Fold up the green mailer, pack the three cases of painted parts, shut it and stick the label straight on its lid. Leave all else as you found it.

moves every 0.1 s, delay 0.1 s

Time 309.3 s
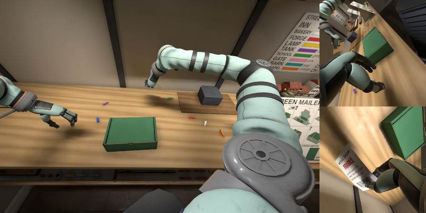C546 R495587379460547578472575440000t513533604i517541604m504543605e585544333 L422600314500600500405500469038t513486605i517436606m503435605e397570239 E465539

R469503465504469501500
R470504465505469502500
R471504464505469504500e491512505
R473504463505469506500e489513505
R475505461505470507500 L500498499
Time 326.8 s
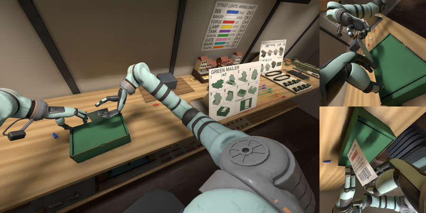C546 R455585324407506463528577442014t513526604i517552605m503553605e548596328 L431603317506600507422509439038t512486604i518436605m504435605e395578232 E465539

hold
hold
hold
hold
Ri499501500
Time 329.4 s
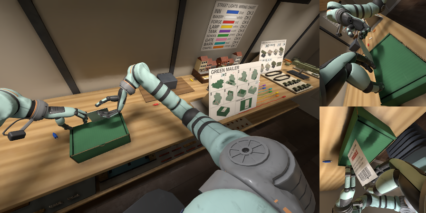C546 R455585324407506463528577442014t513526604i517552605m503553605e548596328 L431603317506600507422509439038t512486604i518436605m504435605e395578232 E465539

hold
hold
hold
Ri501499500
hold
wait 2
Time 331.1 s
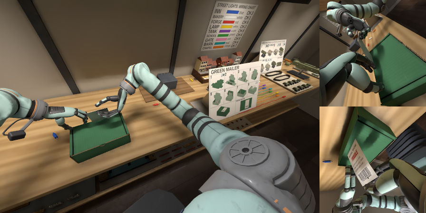C546 R455585324407506463528577442014t513526604i517552605m503553605e548596328 L431603317506600507422509439038t512486604i518436605m504435605e395578232 E465539

hold
hold
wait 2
Ri501500500
hold
hold
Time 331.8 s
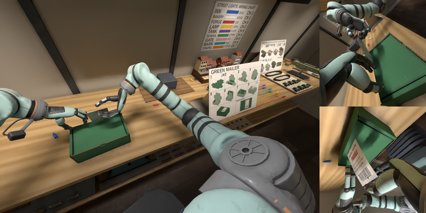C546 R455585324407506463528577442014t513526604i518552605m503553605e548596328 L431603317506600507422509439038t512486604i518436605m504435605e395578232 E465539

hold
hold
hold
hold
Ri499499500
hold
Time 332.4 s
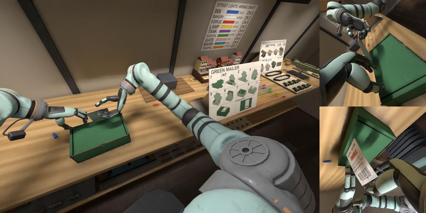C546 R455585324407506463528577442014t513526604i518552605m503553605e548596328 L431603317506600507422509439038t512486604i518436605m504435605e395578232 E465539

hold
hold
hold
hold
Ri500501500
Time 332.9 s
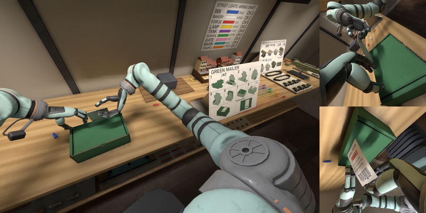C546 R455585324407506463528577442013t513526604i517551605m503553605e548596328 L431603317506600507422509439038t512486604i518436605m504435605e395578232 E465539

hold
hold
Ri501500500
hold
hold
hold
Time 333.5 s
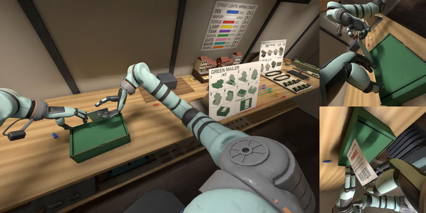C546 R455585324407506463528577442014t513526604i518552605m503553605e548596328 L431603317506600507422509439038t512486604i518436605m504435605e395578232 E465539

hold
hold
Ri499500500
hold
hold
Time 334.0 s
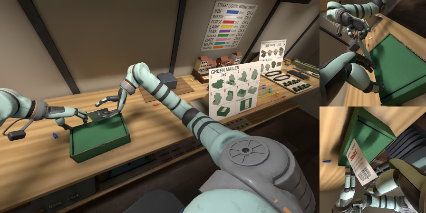C546 R455585324407506463528577442014t513526604i518552605m503553605e548596328 L431603317506600507422509439038t512486604i518436605m504435605e395578232 E465539

hold
hold
hold
hold
hold
hold
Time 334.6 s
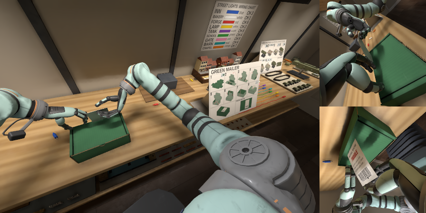C546 R455585324407506463528577442014t513526604i517552605m503553605e548596328 L431603317506600507422509439038t512486604i518436605m504435605e395578232 E465539

hold
Ri501500500
hold
hold
hold
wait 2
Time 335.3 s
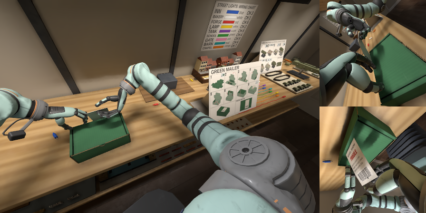C546 R455585324407506463528577442014t513526604i518552605m503553605e548596328 L431603317506600507422509439038t512486604i518436605m504435605e395578232 E465539

hold
Ri499500500
hold
hold
hold
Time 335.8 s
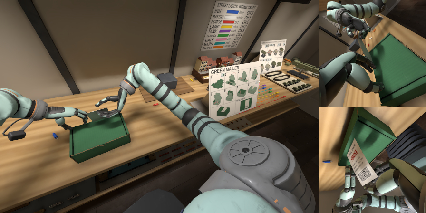C546 R455585324407506463528577442014t513526604i518552605m503553605e548596328 L431603317506600507422509439038t512486604i518436605m504435605e395578232 E465539

hold
hold
hold
hold
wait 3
Ri501499500
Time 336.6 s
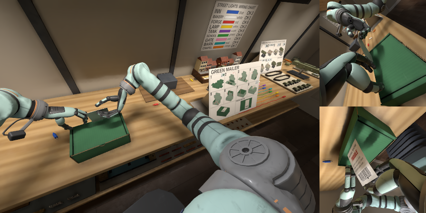C546 R455585324407506463528577442014t513526604i517552605m503553605e548596328 L431603317506600507422509439038t512486604i518436605m504435605e395578232 E465539

hold
hold
hold
hold
hold
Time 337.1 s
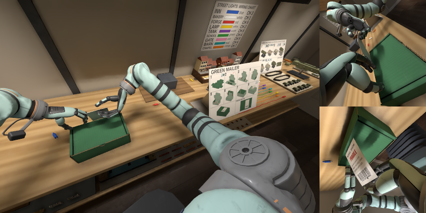C546 R455585324407506463528577442013t513526604i518551605m503553605e548596328 L431603317506600507422509439038t512486604i518436605m504435605e395578232 E465539

Ri499501500
hold
hold
hold
hold
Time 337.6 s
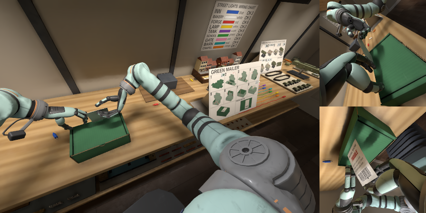C546 R455585324407506463528577442014t513526604i517552605m503553605e548596328 L431603317506600507422509439038t512486604i518436605m504435605e395578232 E465539

hold
hold
hold
hold
hold
R501500499500501500500i501500500 Lt500503500i500496500m500497500
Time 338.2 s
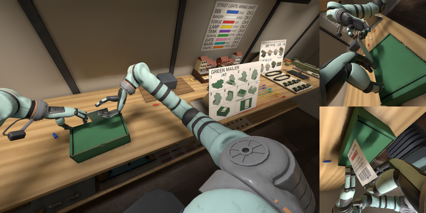C546 R455585324407506463528577442014t513526604i517552605m503553605e548596328 L431603317506600507422509439038t512486604i518436605m504435605e395578232 E465539

R501502500500501499500 Lt500497500i500503500m500503500
R501503500 Lt500495500i500505500m500505500
R501503499 Li500505500m500505500
R501503497 Lt500495500i500505500m500505500
R502503495 Lt500496500i500505500m500505500
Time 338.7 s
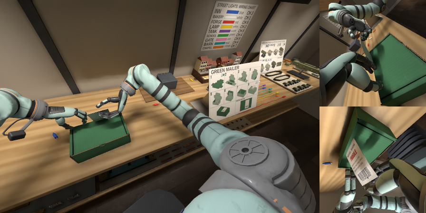C546 R455587324407506464528576442014t513526604i518552605m503553605e549597327 L431603317506600507422509439031t512482604i518439605m504439605e395578232 E465539

R504503492 Lt500496500
R505503491i499500499 Lt501496499m500501499
R505506490 Lt501488497i499507498m500504499
R505507490 Lt500499500i500501500m500501500
R504504493 Lt500493499i500505499m500503500
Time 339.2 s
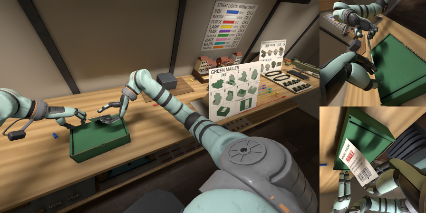C546 R457590320407507464528576442013t513526604i517552604m503553605e551600325 L431603317506600507422509439016t513474603i517446605m504444605e395578232 E465539

Ri500500501 Lt500505502i500497501m500499501
hold
Lt500505501
hold
hold
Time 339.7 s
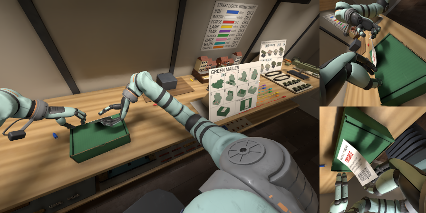C546 R458591319407507464528576442014t513526604i517552605m503553605e552601324 L431603317506600507422509439020t513477605i517444605m504444606e395578232 E465539

R502503496
R503508494 L502498500500499500500
R503510494i501500500 L512499505500495500500
R503511494 L523500510500491500500
R503511494 L527500511500490499500
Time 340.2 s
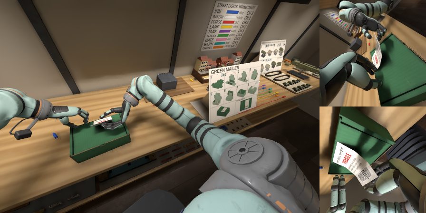C546 R459595317407507464528576442013t513526604i518552605m503553605e554604322 L434603319506600507425509435021t513478605i517444605m504444606e396578233 E465539

R504510494 L527500510500491499500
R503510494499500499500 L525502508500491499500
R503510494498500498500 L523505505500492500500
R502511495i499500500 L521506503500493500500
R501511497499500499500 L519507501500494499500
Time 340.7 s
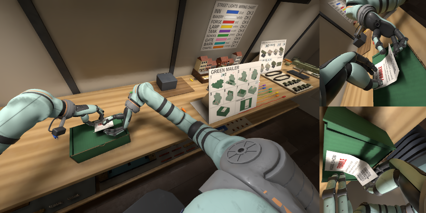C546 R460602315407507464529575440013t513526604i518552605m503553605e556608319 L448606324505600507437509423021t513478605i517444605m504444606e400579238 E465539

R501506498 L512504499
R500500498500500500500
hold
hold
R500499499
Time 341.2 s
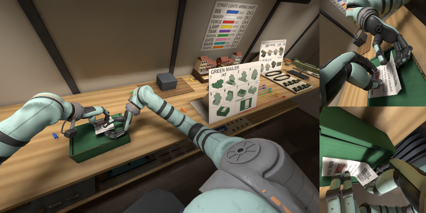C546 R460604314407507464529574440013t513526604i517552605m503553605e556609317 L452607324506600507440510420021t513478605i517444605m504444606e401580240 E465539

Re497503498
hold
hold
Ri501500500
hold
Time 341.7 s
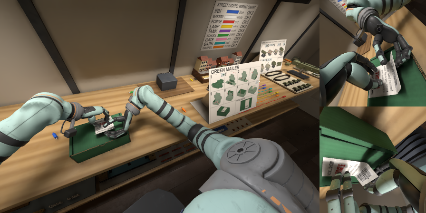C546 R460604314407507464529574440013t513526604i517552605m503553605e556610317 L452607324506600507440510420021t513478605i517444605m504444606e401580240 E465539

hold
L496501506499500501500t500501500i500499500m500499500
L493504512499500502500
L495506510
Ri499500500 L498507504
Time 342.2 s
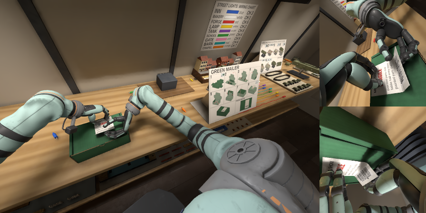C546 R460604314407507464529574440013t513526604i518552605m503553605e556610317 L450609328505600506440508420022t513478605i517443605m504443606e403580242 E465539

L499507500
L500508499
hold
Ri500501500 L500507499
L502506496
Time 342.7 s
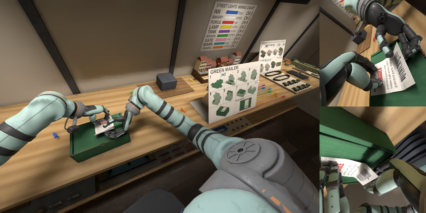C546 R460604315407507464529574440013t513526604i517552605m503553605e555610318 L449610329504600506440507420021t513477604i517443605m504443606e403581243 E465539

L504506491t500502501
L506505488
R501498499 L507505487t504505502
L506505490t506507502
Ri500499499 Lt507508502
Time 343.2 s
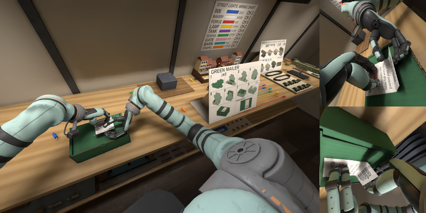C546 R460604314407507464529574440014t513526604i518553605m503553605e556610317 L451610324504600507440508420018t508473603i517443605m504443605e402581240 E465539

Lt508509502
Ri500498499 L501505498t508510502
L501505497t509511503
Ri500498500 L504505492
L506505487t509512503
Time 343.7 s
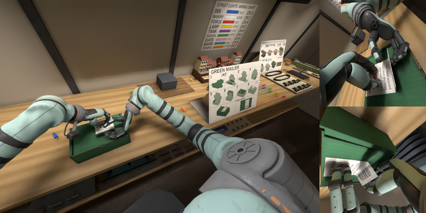C546 R460604314407507464529574440014t513526604i518553605m503553605e556610317 L452610323504600507440508420019t510475604i517443605m504443605e402581239 E465539

L507506486t509512502
Ri500498500 L506506488t508511501
L504507491
L502507495t506510501
L500508498
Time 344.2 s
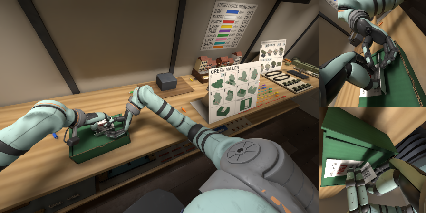C546 R460604314407507464529574440013t513526604i518552605m503553605e556610317 L454610319504600506440508420022t514478604i517443605m504443605e400582237 E465539

L500509500t506510501
Ri500501500 L500510499
Lt504510501
hold
hold
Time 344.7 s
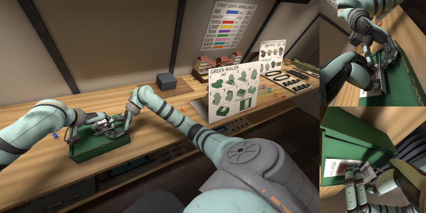C546 R460604315407507464529574440013t513526604i518552605m503553605e555610317 L454611320504600506440507420023t515479604i517443605m504443605e400582238 E465539

R500496500 Lt503509502
R500494499 L500509498
R500493499 Lt502509502
R500493499
R500493499 Lt501509502
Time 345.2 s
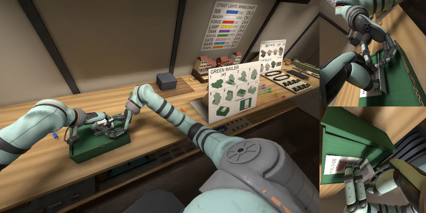C546 R460602314407507464529574440013t513526604i518552605m503553605e555609318 L454611320504600506440507420023t515479604i517443605m504443605e400582238 E465539

R500493499
R500493499
R500494499 Lt500510502
hold
hold
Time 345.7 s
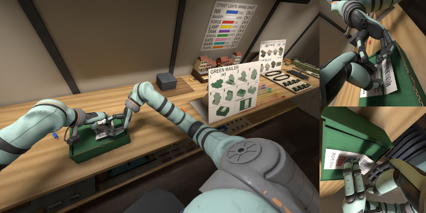C546 R460600314407507464529574440013t513526604i518552605m503553605e555608320 L454610320504600506440507420023t514479605i517443605m504443605e400582238 E465539

hold
Lt500510501
Lt499509501
hold
R499499500
hold
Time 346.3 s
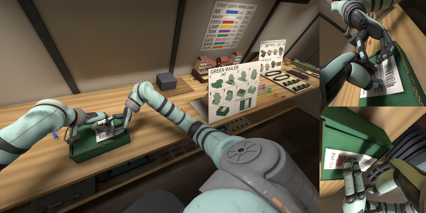C546 R460599314407507464529574440013t513526604i518552605m503553605e555608320 L454610320504600506440507420023t514479605i517443605m504443605e400582239 E465539

L499510499t499509501
R499499500
Lt498509501
R508495502500502499500
R523487506501504497500
R533482510503507495500t500494500i500506500m500506500 L500509497500502500500
R535479513503508493500t500489500i500512500m500511500 L502509495500506501500
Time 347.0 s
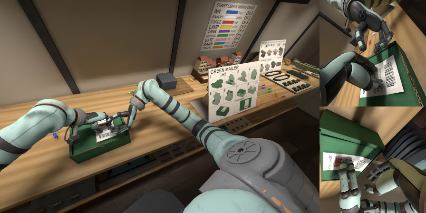C546 R467596316406511468529574439014t512526604i518552605m503553605e560606321 L454611320504600506440507421023t513479605i517443605m504443605e400582239 E465539

R533478515502509492500t500484500i500517500m500514500 L504508493500510501500t498509501
R531477516502510491500t500481500i500518500m500516500 L504507492500511500500
R530476517503512490500t500481500i500518500m500518500 L504506491500512500500t502516501i500494500m500494500
R529475518503512490500t500481500i500518500m500520500 L504506489500515500500t505521500i500491500m500491500
R522480514502509492500t501484499i500515499m500518500 L504506488500517500500t508523500
